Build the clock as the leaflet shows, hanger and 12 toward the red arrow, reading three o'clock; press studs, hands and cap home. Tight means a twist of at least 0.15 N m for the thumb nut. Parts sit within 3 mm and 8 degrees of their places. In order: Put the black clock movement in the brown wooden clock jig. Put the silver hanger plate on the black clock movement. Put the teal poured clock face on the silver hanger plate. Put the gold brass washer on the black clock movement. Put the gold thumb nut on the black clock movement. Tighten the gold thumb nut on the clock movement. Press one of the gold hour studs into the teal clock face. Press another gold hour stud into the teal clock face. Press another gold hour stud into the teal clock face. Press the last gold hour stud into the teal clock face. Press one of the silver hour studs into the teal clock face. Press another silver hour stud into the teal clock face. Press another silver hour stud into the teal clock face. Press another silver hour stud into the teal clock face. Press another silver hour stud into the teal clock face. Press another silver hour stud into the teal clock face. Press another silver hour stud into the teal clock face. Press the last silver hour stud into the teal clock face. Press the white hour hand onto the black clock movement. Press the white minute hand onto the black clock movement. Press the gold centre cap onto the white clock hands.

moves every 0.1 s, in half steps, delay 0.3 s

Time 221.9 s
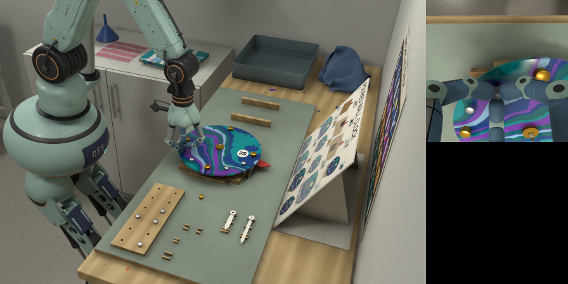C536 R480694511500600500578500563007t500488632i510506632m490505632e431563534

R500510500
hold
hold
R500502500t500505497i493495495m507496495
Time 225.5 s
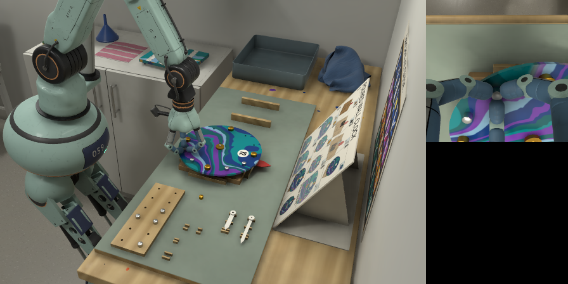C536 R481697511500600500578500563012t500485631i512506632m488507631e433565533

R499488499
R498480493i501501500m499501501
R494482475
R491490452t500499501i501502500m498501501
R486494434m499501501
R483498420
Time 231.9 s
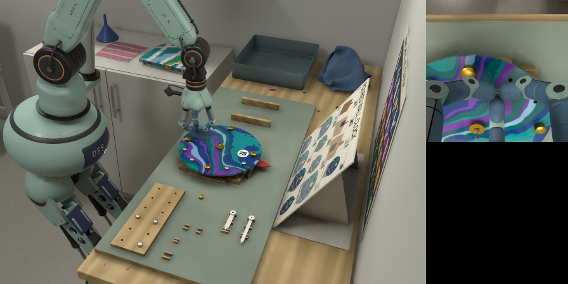C536 R489692533500600500578500563006t500489632i510506632m490506632e434563542

hold
hold
R500502497
R501506496t500502498m503498498
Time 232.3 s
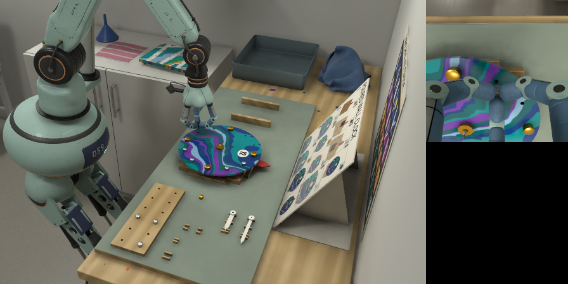C536 R490692536500600500578500563006t500489632i510506632m490506632e434563542

R503510497
R501512499i497497497
R500514500i497498498m502499499
R500514500
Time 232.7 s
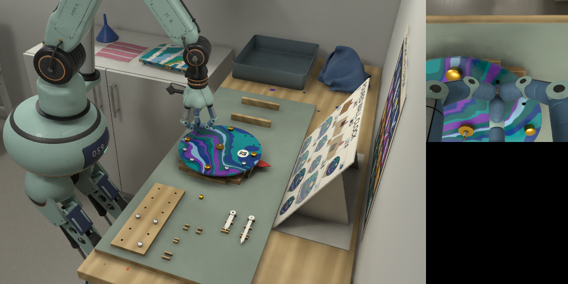C536 R490693535500600500578500563006t500489632i510506632m490506632e434564542

R500512500
R500510500
hold
Rm503498498
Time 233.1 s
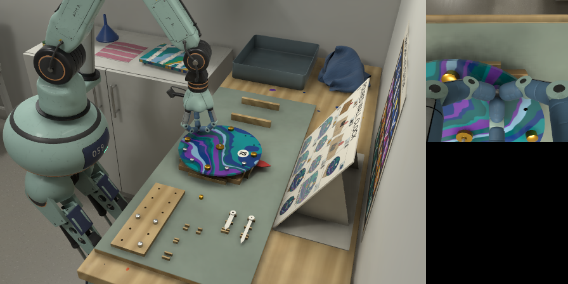C536 R490696535500600500578500563006t500489632i510506632m490506632e436565542

Ri496498498
hold
hold
hold
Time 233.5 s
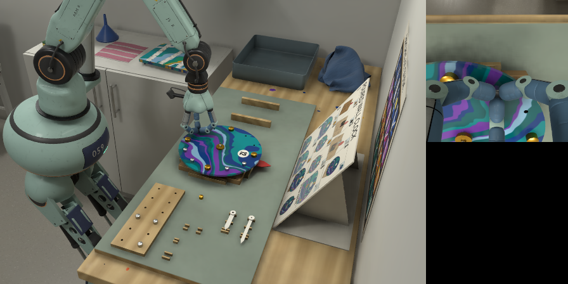C536 R490696535500600500578500563007t500489632i510506632m490505632e437565542

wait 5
R501504499
R503504497
R503506497
R504506496
R504508496
hold
R503512497
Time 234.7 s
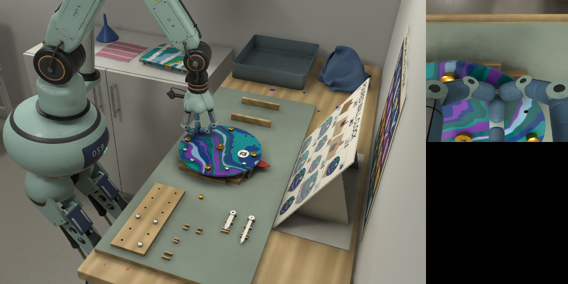C536 R490697535500600500578500563007t500489632i510506632m490505632e437565542

R503516497
R503518497
R503518497
R504518496t500503499i494497497m503499499
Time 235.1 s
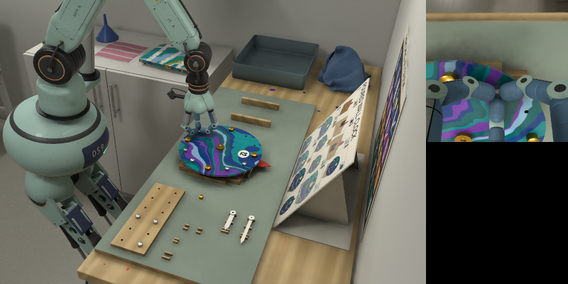C536 R490697535500600500578500563007t500489631i511506632m490505631e438566541

R503518497t500504499i493496496
Rt500505498m505498497
Ri491495496m506497496
R503514497
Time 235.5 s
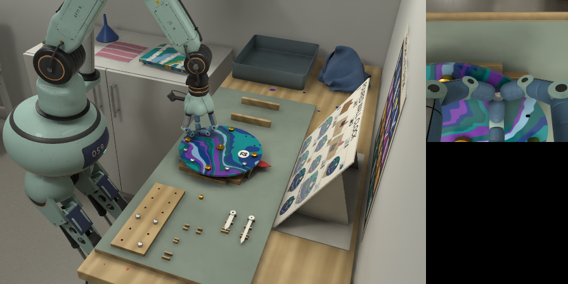C536 R491698535500600500578500563007t500489631i512507631m491505631e439566541

Rt500506498i490494496m507496496
Rt500507497i489494495m508496495
R500510500
R499504501t500506498i491495496m507496496
R497502503t500502499i497498498m503499498
R497500503t500499500i501500500m499500500
R497500503t500498499i502501499m499501499
R497500503
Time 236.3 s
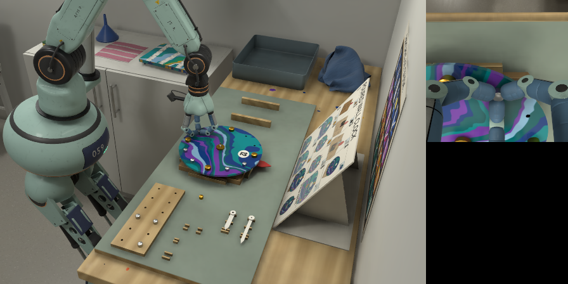C536 R490698535500600500578500563007t500489631i511507631m490505631e438566541

R499492501i501500500
R500486500i499499500
R500488500
Rt500499501i500500501m499501501
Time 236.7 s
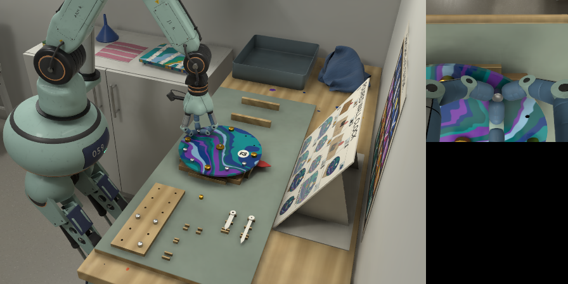C536 R490698535500600500578500563011t500487630i513508631m488506631e438566542

Rt500498501m498501501
Rt500503502i498499502m502499502
hold
Ri497498501
Rt500504500i496497500m504498500
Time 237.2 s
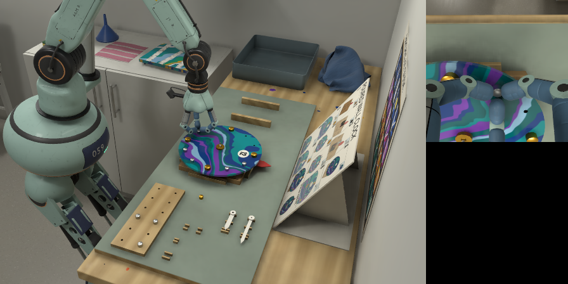C536 R490696535500600500578500563012t500486631i512507632m488507631e437565542

Rt500499500i495497500m499500500
Rt500504498i494497496m506497496
Rt500513490i482490483m518490484
Rt500521481i474485469m527485470
Rt500520483i476486472m525486473
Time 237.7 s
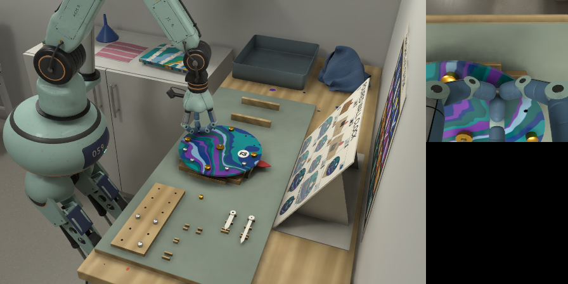C536 R490696535500600500578500563006t500489633i509505634m490506633e437565542

Rt500517486i478487476m523487477
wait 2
R501504499
R501506499
R503508497t500519483i475485471m526485473
R504508496t500521481i473484468m528484469
R506508494t500523478i471483463m529483465
R506510494
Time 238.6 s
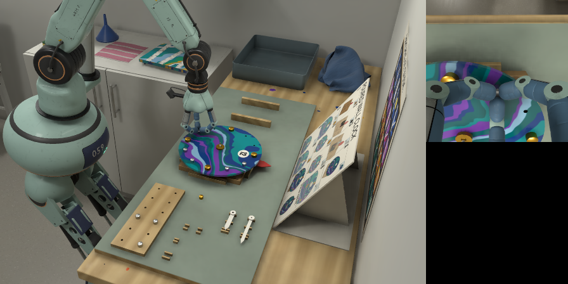C536 R490696535500600500578500563006t500490632i509506633m490506633e437565542

R506512494
R506516494t500523479
R506522494
R506526494
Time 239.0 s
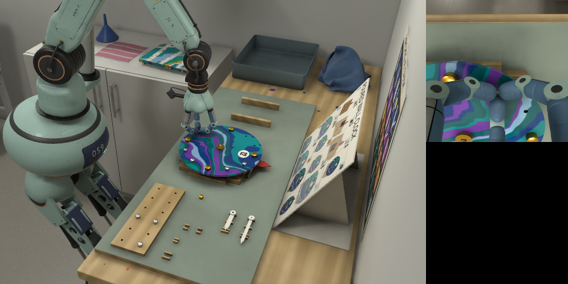C536 R490696535500600500578500563006t500490632i510506633m490506633e437565542

R506530494i471483465
R506532494
hold
hold
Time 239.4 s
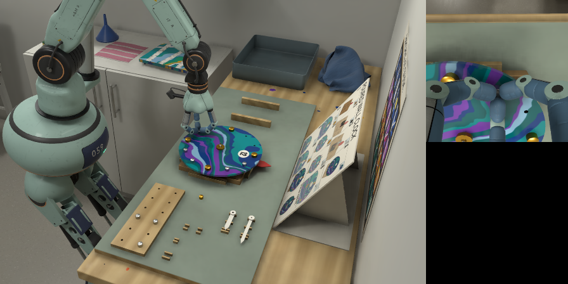C536 R490696535500600500578500563006t500490632i510506633m490507632e437565541

R504522499
R503516500
R501510501
R500504503t500518486i475486476m523485477
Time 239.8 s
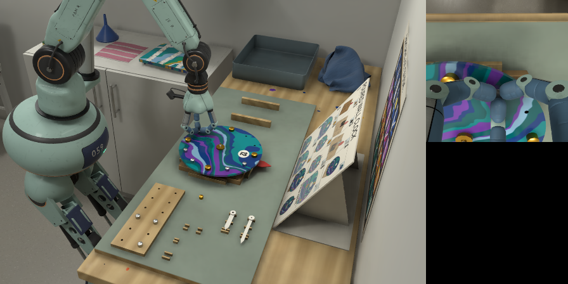C536 R490696535501600500578499563007t500490631i511506632m491507632e437566541

R500502503t500507495i490494493m509494493
R499502501t500499500i501500500m500501500
R499502501t500497500i503502500m498502500
Rt500496499m497502499
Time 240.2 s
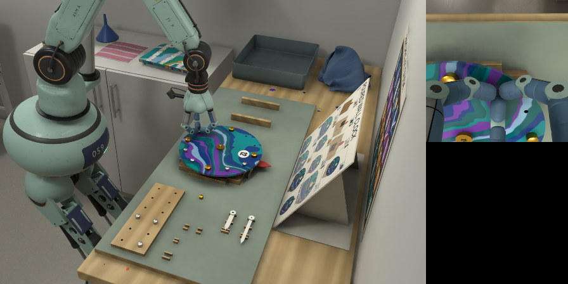C536 R490696535500600500578500563006t500490632i510505633m491506632e437565542

Ri503502500m497502500
Rt500497500
Rt500498501m498500501
hold
R500498500
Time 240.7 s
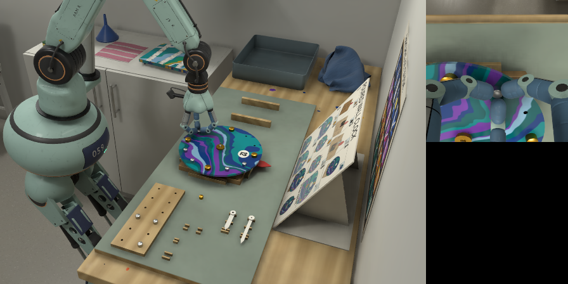C536 R490696535500600500578500563012t500486631i513507633m488508632e437565542

R499488499
R498480493
R493482473
R487490451
R482494432
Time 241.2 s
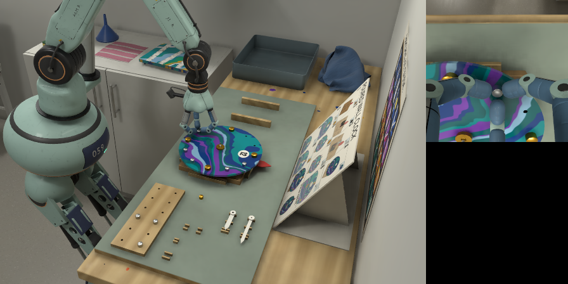C536 R490695535500600500578500563015t500485632i514507633m487508633e435564542

R478498420
R475500408
R473500401
R473500401
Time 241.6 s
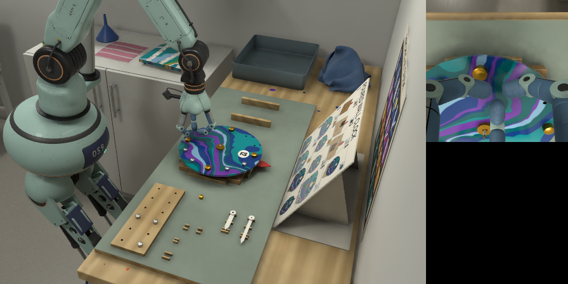C536 R487692525500600500578500563015t500485632i514507633m487508633e433563539

R472500400
R473502401
R473502399
R472500397
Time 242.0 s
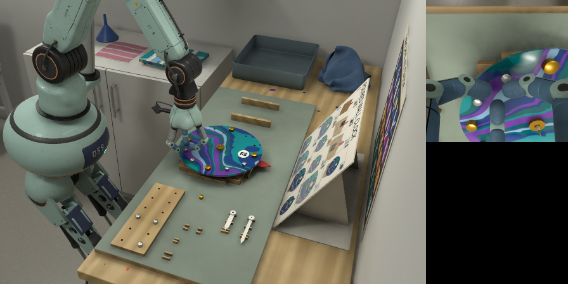C536 R481692502500600501578499563015t500485632i514507633m487508633e431564529

R472500400
R473500401
R473502401
R473502404
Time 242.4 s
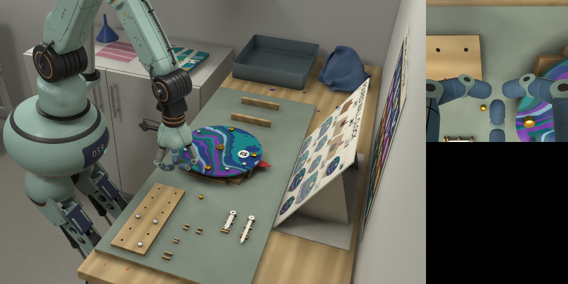C536 R475692480500600501578499563015t500485632i514507633m487508633e430568519

R477502411
R479506421
R483508437
R488512455
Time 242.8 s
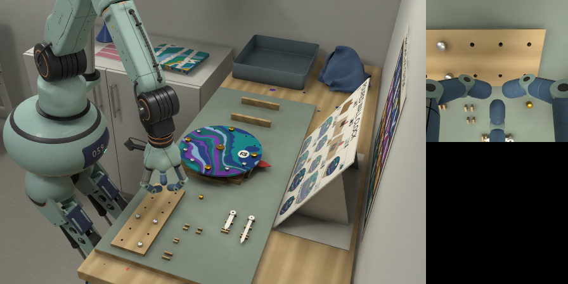C536 R469693459500600501578499563015t500485632i514507633m487508633e430573509

R492514470
R496510487
hold
hold
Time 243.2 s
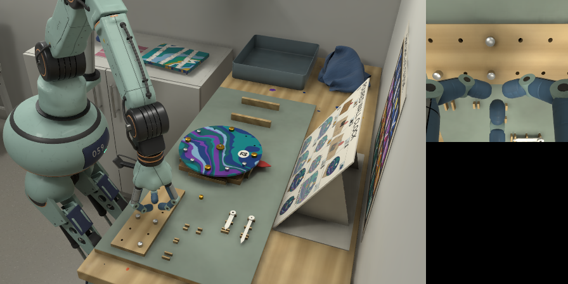C536 R466694447500600501578499563015t500485632i514507633m487508633e430576503

hold
R503512500
R504524501499500501500
R504534501
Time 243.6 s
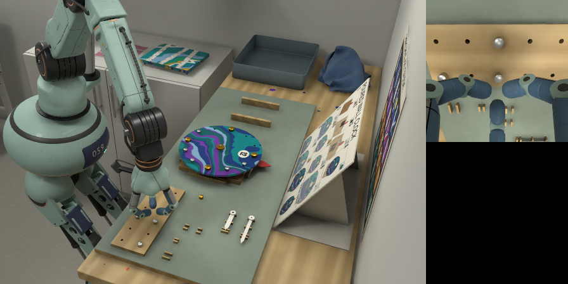C536 R465696445500600501578499563015t500485632i514507633m487508633e430577502

R501536501
R500532500
R500522500
R500512500
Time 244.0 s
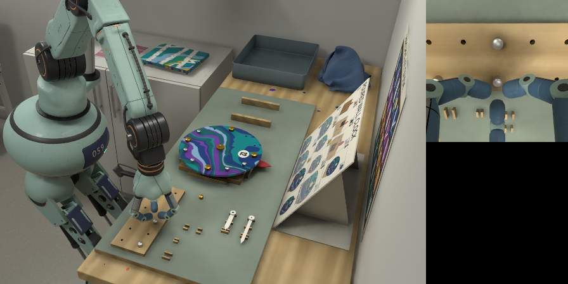C536 R466701445500600500578500563015t500485632i514507633m487508633e432581500

hold
hold
Rt500505500i495498500m504497500
hold
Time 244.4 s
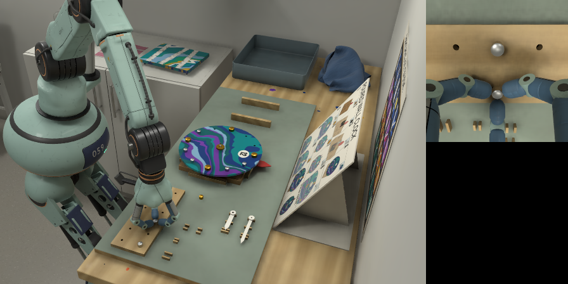C536 R466705445500600500578500563015t500485632i514507633m487508633e433582498

Rt500505500i495498500m504497500
Rt500499500i499499499m501500499
Rt500502498i496498496m503498497
Rt500504497i494496495m506497495
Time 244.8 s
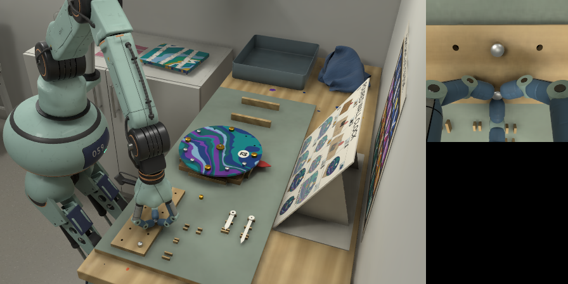C536 R466705445500600500578500563009t500488633i511506634m489506633e433582499

hold
Rm505497497
hold
hold
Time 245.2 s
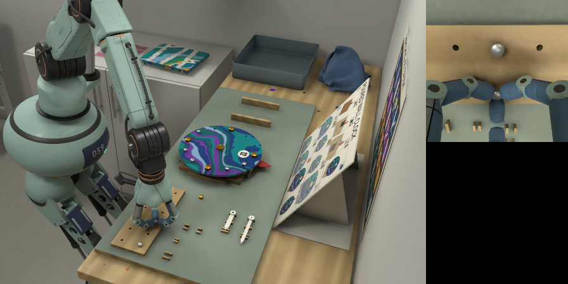C536 R466705445500600500578500563007t500488632i510506632m490506632e433582498

R500490500
R500480500
R500470503
R503460508
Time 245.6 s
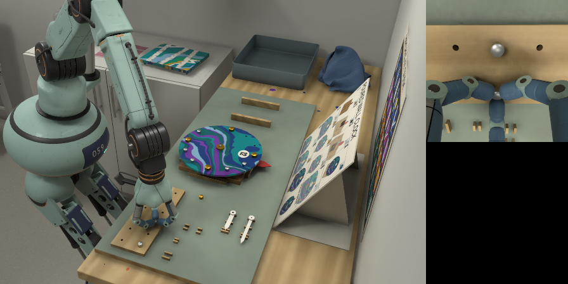C536 R466704445500600500578500563007t500488632i510506632m490506632e433582499

R509452525
R518452545
R525466566
R531478583
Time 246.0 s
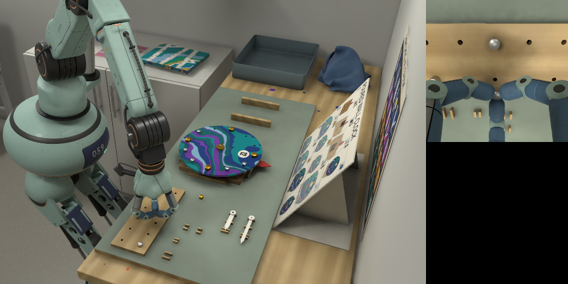C536 R467696448500600500578500563007t500488632i510506632m490506632e431577503

R535490593
R537498594
R537500594
R537500594501498499500
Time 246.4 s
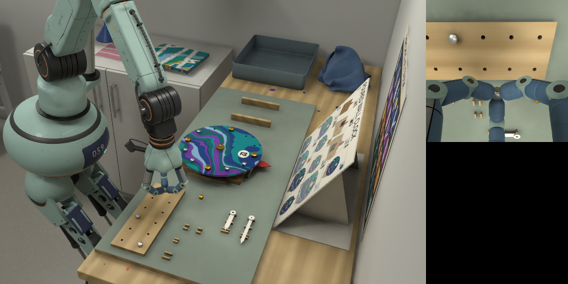C536 R473691465500600499578501563007t500488632i510506632m490506632e431570514

R537500594
R535500596
R535500593
R535500593
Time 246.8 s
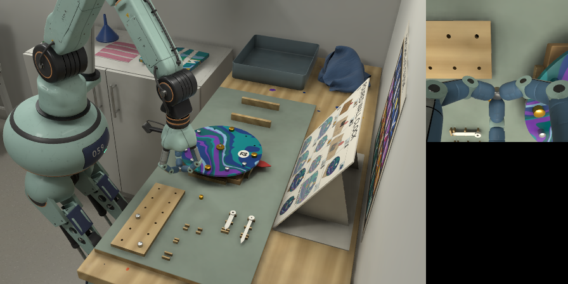C536 R481691486500600499577501563007t500488632i510506632m490506632e432567524

R535500593
R537500597
R535500596
R534500591
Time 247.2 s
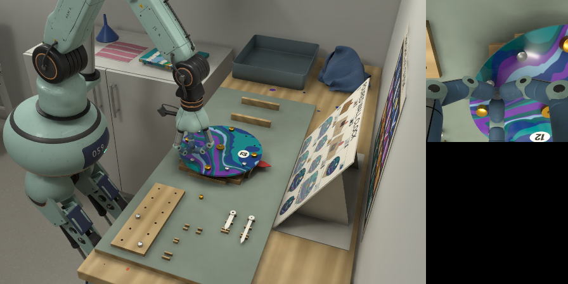C536 R489691506500600499577501563007t500488632i510506632m490506632e434565532

R534502589
R531502580
R527502567
R521502556
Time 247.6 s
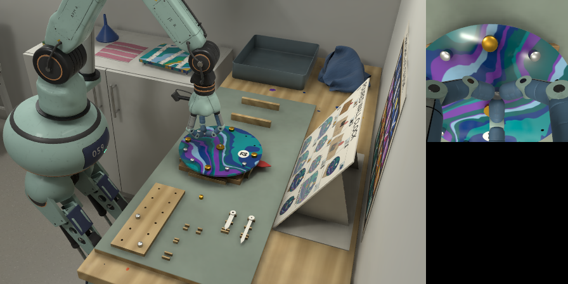C536 R497691526500600499577501563007t500488632i510506632m490506632e437566539

R515506542t500504497i496496497
R513508529
R507506515
R501502504503500500500
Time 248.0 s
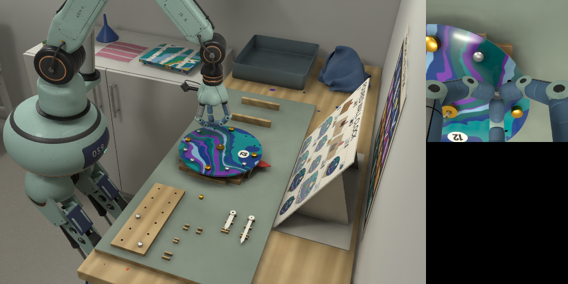C536 R501692539500600499577501564007t500488632i510506632m490506632e440567544

hold
hold
R501502499
R503506497
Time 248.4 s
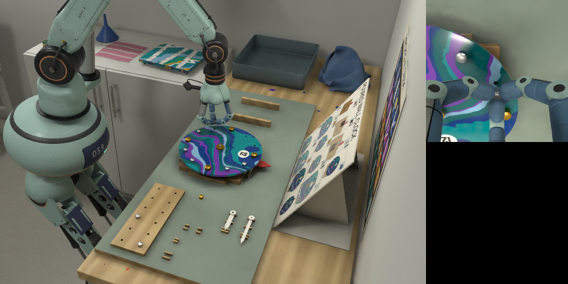C536 R502692541500600500577500563007t500488632i510506632m490506632e441568544

R501510496
R500514497
R500516500
R500516500
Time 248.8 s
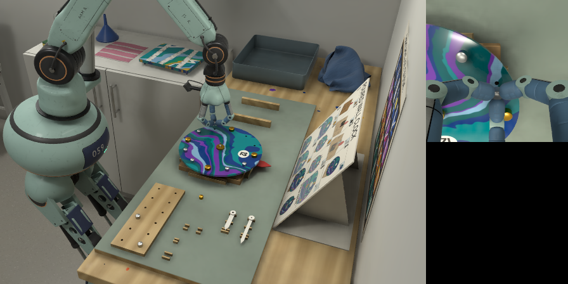C536 R503693541500600500577500563007t500488632i510506632m490506632e442568544

R500514500
R500510500
hold
R500502500
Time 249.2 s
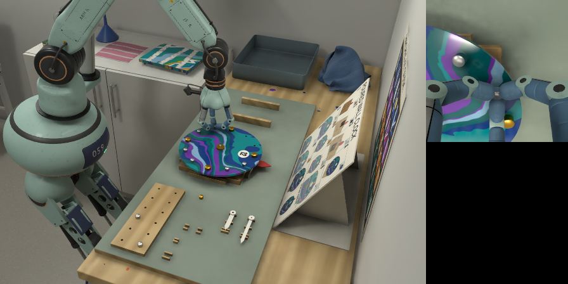C536 R503697540500600500577500563007t500488632i511506632m490506632e444570544

hold
hold
Rt500506496i492495494m507496495
Rt500513490i483490485m516490486
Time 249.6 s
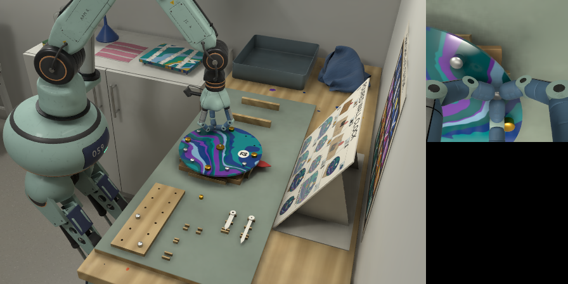C536 R503697541500600500577500563007t500488632i511506632m490506632e445570544

Rt500520483i474485473m525486474
Rt500521481i473484470m526485471
Rt500518485i476486476m523487477
Rt500516487i478487479m521488480
R500500497
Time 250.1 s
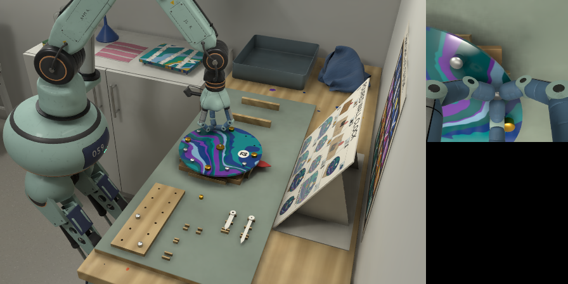C536 R503698540500600500577500563007t500489631i510506632m490506632e445570544

R500502497
R501502496
R500504494t500518485i475486475m523486477
R500506494t500520483i473484471m525485473
R501506493t500522480i471483467m527483469
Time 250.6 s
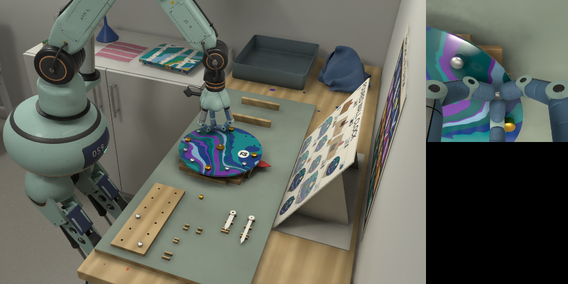C536 R503698540500600500577500563007t500489631i510506632m490506632e445570544

R501510493
R501514493
R501518493
R501520493
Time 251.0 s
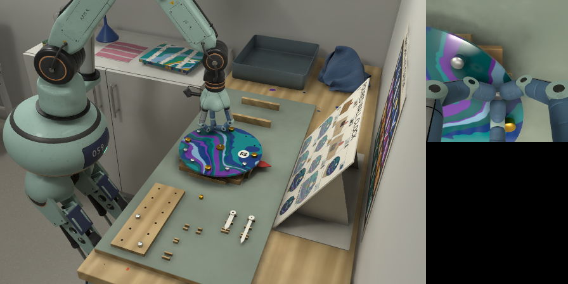C536 R503698540500600500577500563007t500490631i511506632m491507632e445570543

R501522493
R503524491
R503526491
hold
